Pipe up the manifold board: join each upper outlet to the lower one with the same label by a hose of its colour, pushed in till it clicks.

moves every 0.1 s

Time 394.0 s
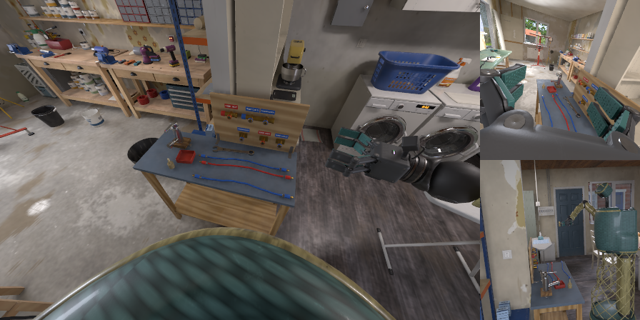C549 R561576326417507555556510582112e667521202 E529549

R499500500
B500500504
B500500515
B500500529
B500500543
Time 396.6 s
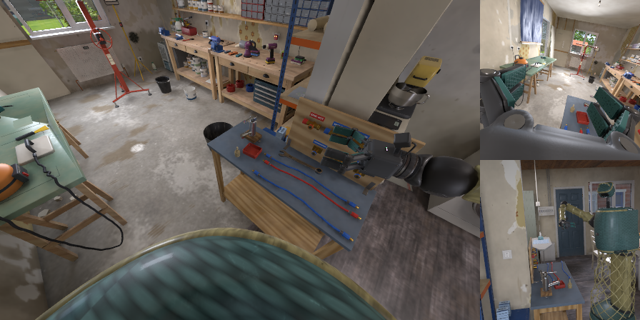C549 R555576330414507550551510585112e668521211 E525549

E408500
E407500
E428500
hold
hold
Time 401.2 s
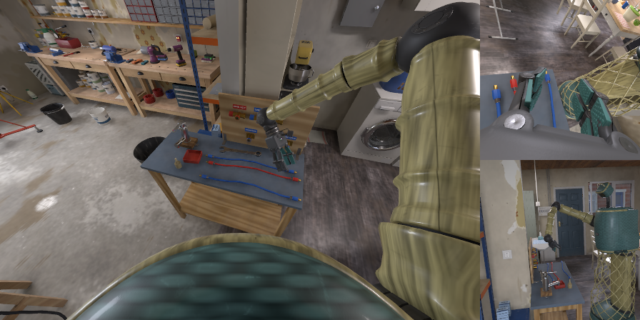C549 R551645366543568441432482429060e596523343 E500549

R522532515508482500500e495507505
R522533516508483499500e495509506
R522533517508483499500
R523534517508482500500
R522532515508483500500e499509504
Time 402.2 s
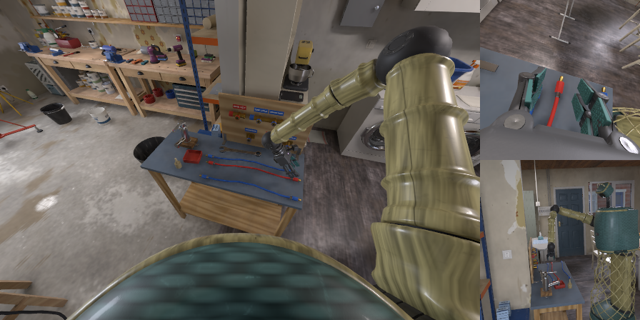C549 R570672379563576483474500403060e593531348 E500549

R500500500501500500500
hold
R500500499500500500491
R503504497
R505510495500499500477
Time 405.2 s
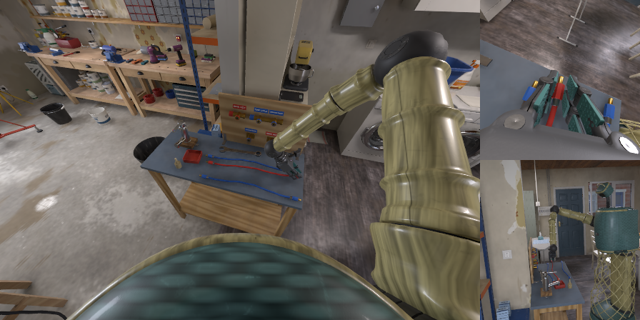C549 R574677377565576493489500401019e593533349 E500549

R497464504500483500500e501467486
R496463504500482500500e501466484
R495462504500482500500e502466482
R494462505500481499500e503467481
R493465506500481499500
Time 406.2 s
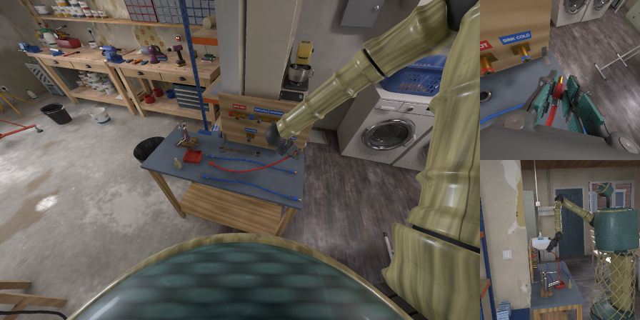C549 R562644387554576537557500418019e594503332 E500549

R472489518500481500500e493493498
R469492520500481500500e492496500
R469494521500481500500e492498501
R470496522500481500500e493499502
R471502523500481500500e495504505
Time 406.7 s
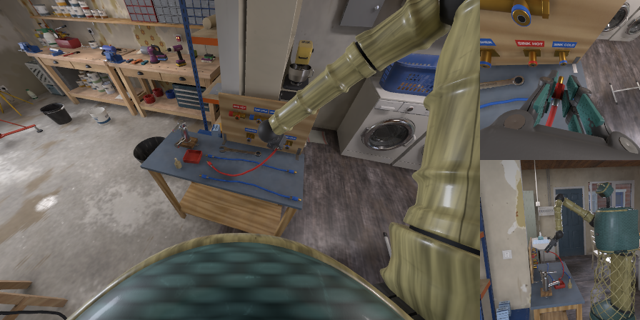C549 R546641398537576554582499443019e589501332 E500549

R474511524500481501500
R481526527501482501500
R488538528501485501500e500532522
R496543524500489500500e503537522
R502541518500493500500
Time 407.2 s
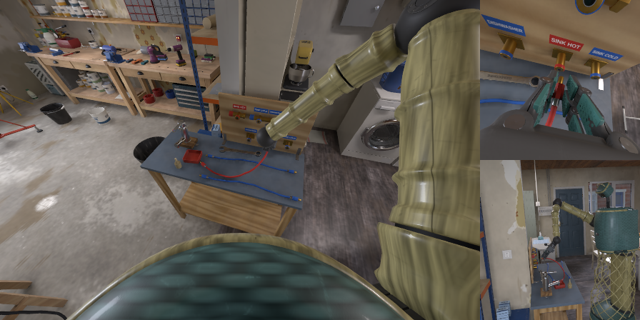C549 R538658411522576562595499468019e587513341 E500549

R503531512500496501500
R503520507500497501500
R502511503
hold
hold
hold
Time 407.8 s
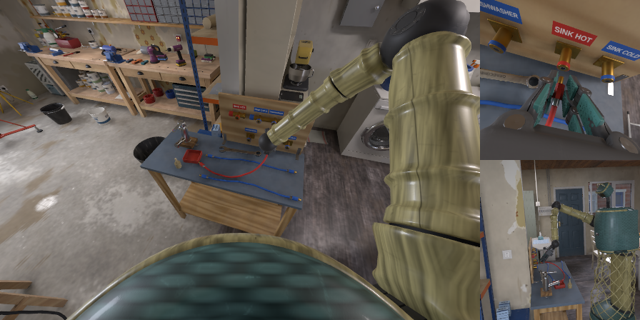C549 R539665415518576563596500471019e588522345 E500549

R501502505
R503504511500499500500
R503503511
R502501507500499500500
R502500504
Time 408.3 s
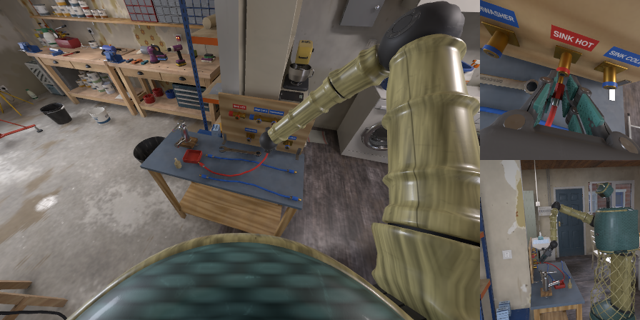C549 R540667419518576563596500472019e587523346 E500549

R501499504
R501500505e503503501
R502500506
R502500506
R502499507501500500500
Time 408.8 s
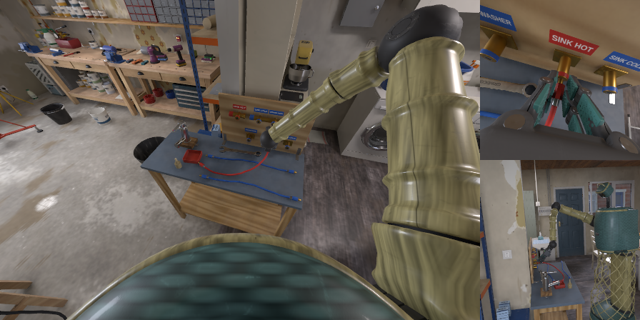C549 R541667421517576562596500473019e588524347 E500549

R502500509502500499500
R503500510
R503500509502500499500
R504500511
R504500512503500499500
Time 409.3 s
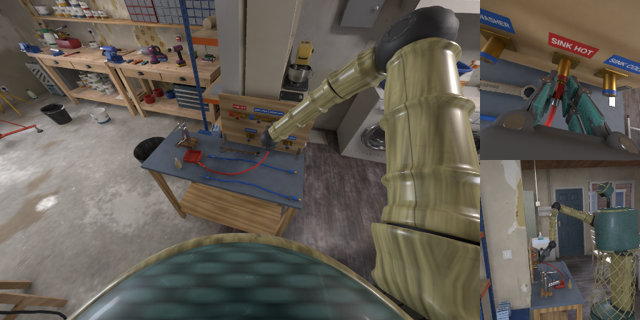C549 R541667423518576563596500473019e587524348 E500549

R504501513
R505501514504500499500
R505501515
R505501515
R505501515504501499500
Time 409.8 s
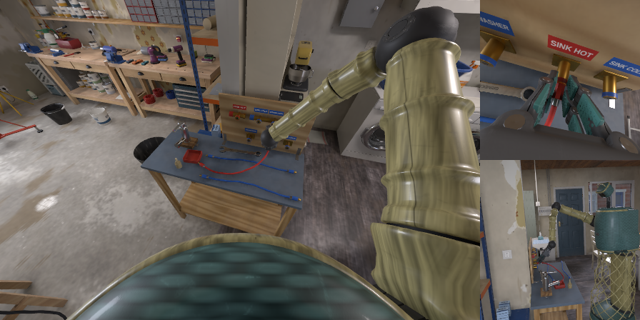C549 R541667425517576563596500473019e587525348 E500549

R505501516
hold
R505502517
R505501515
R503501508503500499500
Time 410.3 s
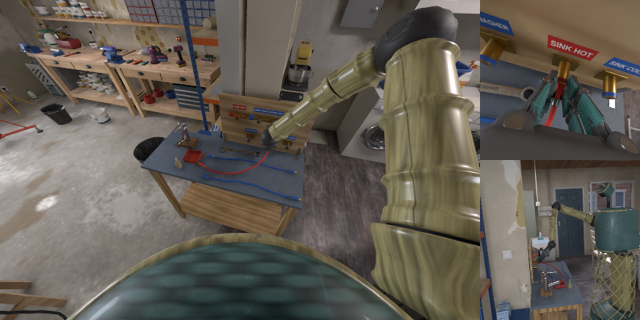C549 R542667425518576563596500473019e587525348 E500549

R501500500501500500500e503500499
R500500499e503501499
Re501502500
R500500499500501500500
hold
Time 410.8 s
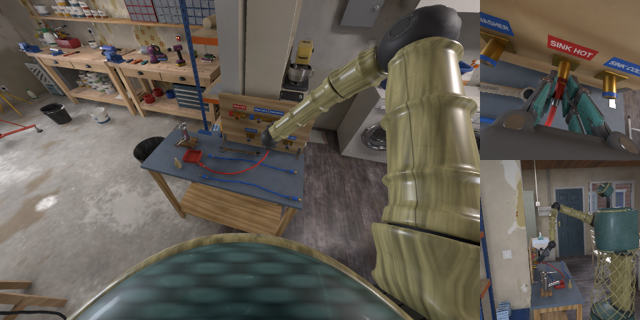C549 R541666424518575563596501473019e588524347 E500549

hold
R500500499500500500521
hold
hold
hold
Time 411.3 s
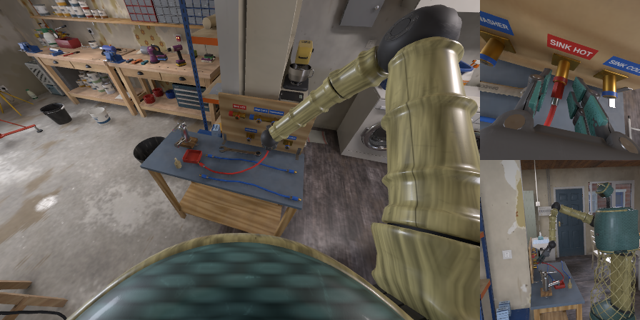C549 R541667423517576563596501473040e588524347 E500549

R499498499500501500512
R499492495500504500500
R498486490500507500508
R498481485500511500500e492485495
R499480482500515500500e491484495
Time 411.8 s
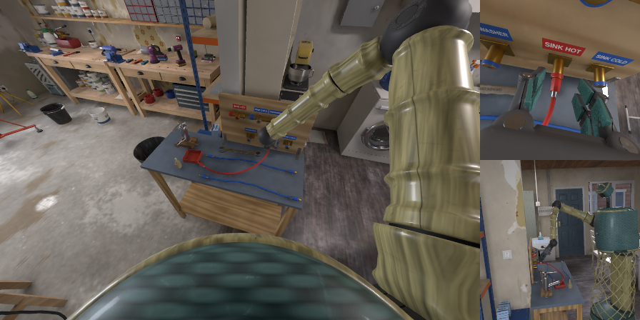C549 R541660418526575560592501460060e586519345 E500549

R503482483500517500500e490487496
R506487485500519499500e490491498
R509492487499520499500
R511496489499519500500
R511500489500519500500
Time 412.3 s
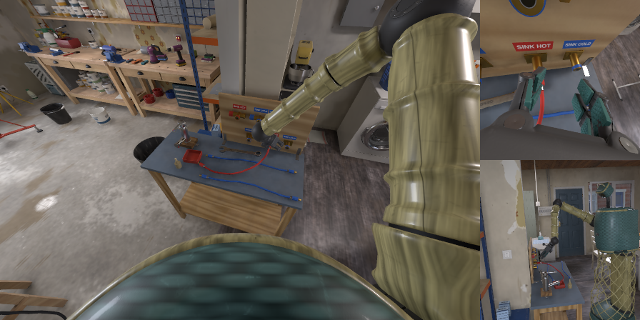C549 R546655411545576547572500431060e582515344 E500549

R511503489500519500500e496506504
R512505489500519500500e498509505
R513507489500519500500e498510506
R512509488500519499500e498512507
R512511488500519499500
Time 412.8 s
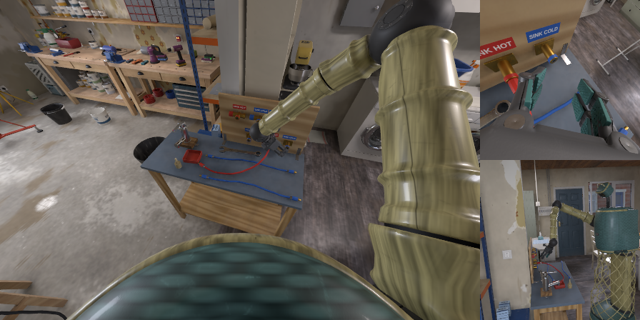C549 R552659405559575528543500410060e580519347 E500549

R512512489500519500500
R513512488500519500500
R513513488500519500500e504515506
R512513488500519500500e507516505
R512513488500519500500e507516505
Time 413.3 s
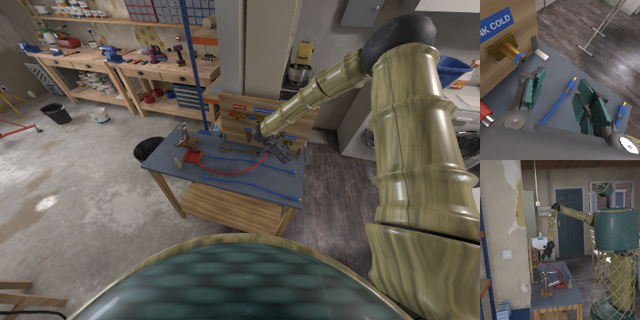C549 R559666398565576505508500400060e582527350 E500549

R512512488500518500500e507515504
R511511489500517500500e506514504
R510511490500516500500e507513503
R508508492500513500500e506510502
R505506494500509500500e505507501
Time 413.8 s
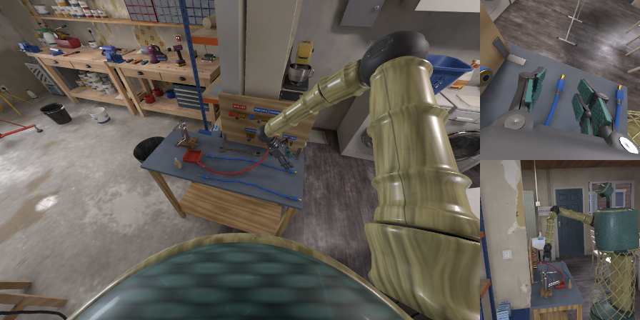C549 R565672393564575486479500402060e585534351 E500549

R502502497e502504501
hold
hold
hold
R503505498500500500491
R507511496500500500476
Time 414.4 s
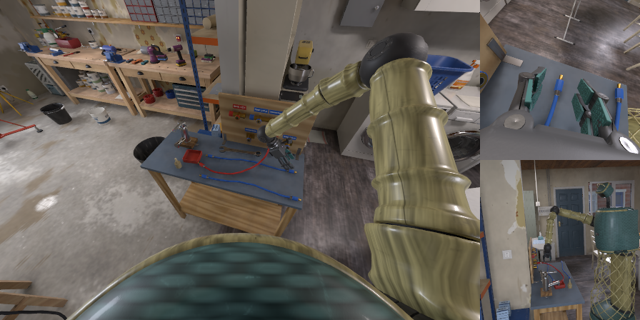C549 R566673392564575485477500403059e586535351 E500549

R510516495
R510518496500501500491e505513503
R509519496e505514503
R507517497e502512503
R504512498e501508502
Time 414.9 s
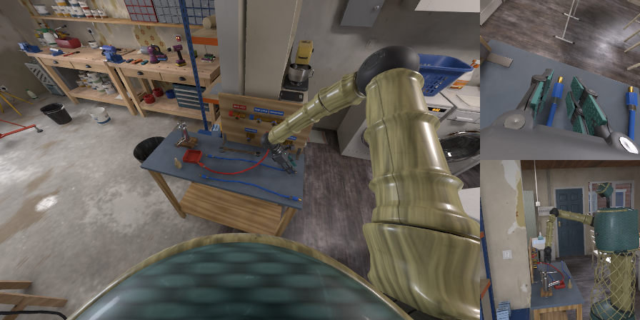C549 R571682390564575484476500403035e588541353 E500549

R502508499500500500493e500506502
R501505500e500504501
R500502500
hold
R500499500500500500472
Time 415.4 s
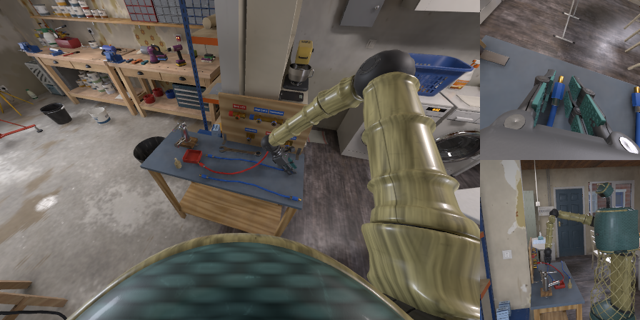C549 R571685390564575484476500403028e588543353 E500549

hold
hold
hold
hold
hold
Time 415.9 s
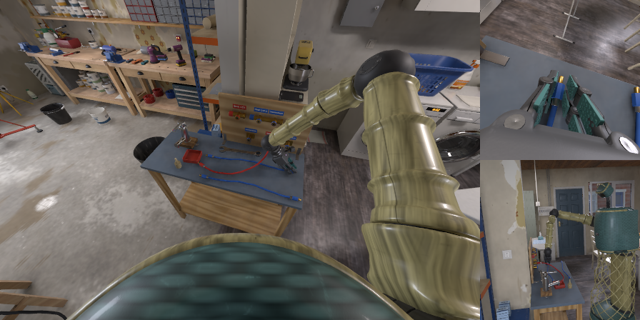C549 R571685390564575484476500403019e588543353 E500549

R499493500500496500500
R498486501500493500500
R497477501500490500500e501478493
R497471502500486500500e502474491
R497466503500484500500e503468488
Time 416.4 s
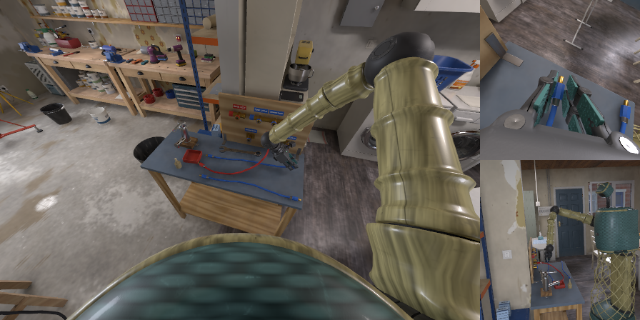C549 R571674391566575497495500400019e588534351 E500549

R497464502500483500500e503465485
R496463503500482500500e503467484
R496463503500482499500e505468483
R494464504500482499500e505469482
R492465504500482500500e505469481
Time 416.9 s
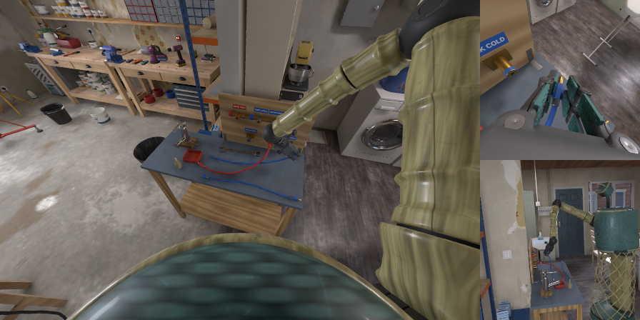C549 R568654393563575520529501404019e591516341 E500549

R490466505499483500500e505471481
R487466506500483500500e505473481
R483468507500482500500e503476482
R480469508500482500500e502477482
R477470509500482500500e502480484
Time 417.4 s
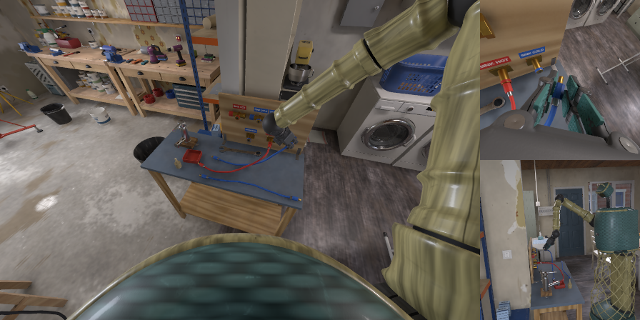C549 R559636397553575539559500419019e592501331 E500549

R475470509500482500500e502481485
R474471510500482500500e501482485
R473472510500482500500e502485485
R473474511500482500500
R475478513500482501500
